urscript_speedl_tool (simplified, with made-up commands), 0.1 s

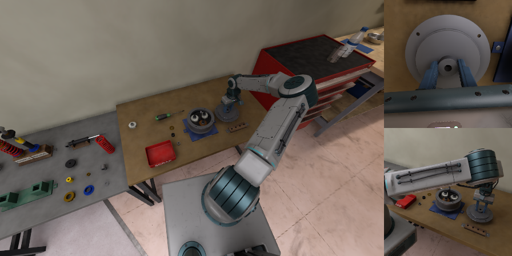R 235 745 658, -1 100 -1, -89 -1 -47, 35. Base. Head -12 55. Camera 796, 0 82 57, 100 0 0

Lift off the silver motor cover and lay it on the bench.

speedl(in_tool([0.002, -0.002, 0.068, 0.00, 0.00, 0.00]), a=5)
rq_move(197)
set_base([0.000, 0.000, 0.00])
set_head([0.00, 0.00])
